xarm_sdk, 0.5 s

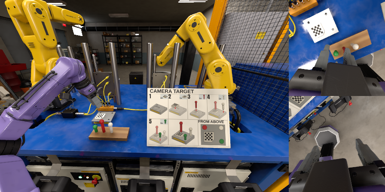R 429 -270 1197, 0 0 -100, 1 -100 0, 94. L 433 464 1085, 30 -6 -95, -20 -98 0, 38. Base. Camera 133 39 1353, 82 38 -44, 42 -91 0
right.set_servo_cartesian([429.4, -270.2, 1196.5, -180.0, -0.1, 0.5])
right.set_gripper_position(850)
left.set_servo_cartesian([433.0, 464.2, 1084.6, -179.8, -17.6, -11.6])
left.set_gripper_position(347)
base.move(0.0, 0.0, 0.0)

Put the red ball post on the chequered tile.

right.set_servo_cartesian([429.6, -270.6, 1196.3, -180.0, -0.1, 0.5])
left.set_servo_cartesian([407.3, 434.8, 1077.8, -180.3, -24.7, 11.9])
left.set_gripper_position(311)
